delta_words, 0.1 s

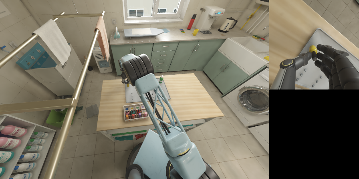R -80 795 705, 7 100 6, 78 -9 61, 12, tips 0 -19 176, 30 17 177, 0 17 179, -30 13 177. Base. Head 31 53. Camera 874, 0 80 60, 100 0 0

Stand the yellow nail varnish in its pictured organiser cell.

R up 3 close 12t500504499i500499500m500495499r500499501 B500500500 E499500
